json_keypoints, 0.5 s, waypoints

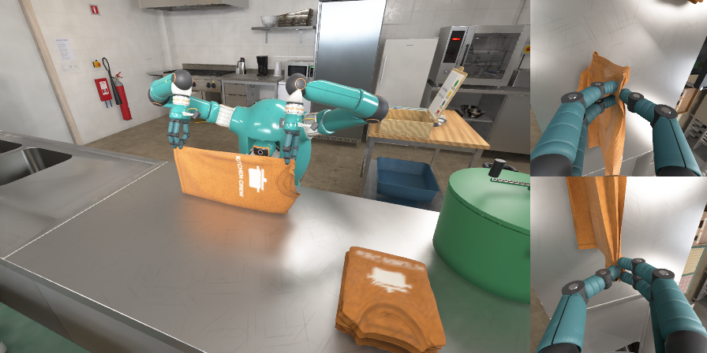R 497 -210 221, 33 0 -94, 94 1 33, 0, tips 0 -6 143, 12 7 145, -12 9 145. L 498 215 222, 33 0 -94, 94 0 33, 0, tips 0 9 143, 12 -8 145, -12 -9 145. Base. Camera 1237 402 576, -83 -30 -48, -34 94 -1
{"right": {"points": [457.3, -209.4, 334.3, 487.4, -209.7, 217.7, 506.3, -209.5, 224.3], "thumb": [0.0, -5.8, 142.7], "index": [11.5, 6.8, 145.0], "middle": [-11.5, 8.5, 145.3]}, "left": {"points": [458.0, 214.8, 335.7, 507.3, 215.3, 225.8, 488.2, 215.2, 219.1], "thumb": [0.0, 8.7, 143.2], "index": [11.5, -8.0, 144.8], "middle": [-11.5, -9.1, 145.4]}, "base": [0.0, 0.0, 0.000]}

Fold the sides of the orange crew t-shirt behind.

{"right": {"points": [510.5, -209.4, 283.6, 533.8, -209.5, 165.4, 553.1, -209.4, 170.9], "thumb": [0.0, 10.0, 133.8], "index": [11.5, -6.5, 138.8], "middle": [-11.5, -6.5, 138.2]}, "left": {"points": [509.6, 215.5, 284.3, 552.6, 215.9, 171.8, 533.4, 215.8, 166.2], "thumb": [0.0, -8.7, 133.7], "index": [11.5, 5.0, 138.9], "middle": [-11.5, 4.5, 138.6]}, "base": [0.0, 0.2, 0.000]}
